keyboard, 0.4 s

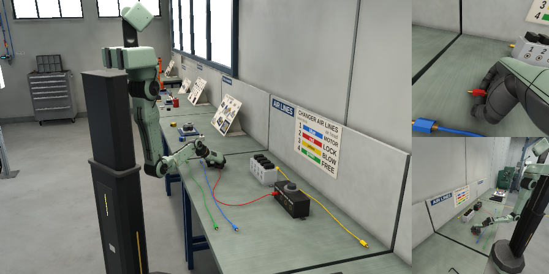R 45 850 1945, 1 90 44, 100 -3 4, 8, tips 23 36 128, 24 73 131, 8 53 90, -14 48 80. Base. Camera 848, -1 32 95, 100 3 0

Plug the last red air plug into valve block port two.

> x8 thumb 1 7 -3 index 1 -7 -3 middle 0 0 -1 ring 0 0 -1
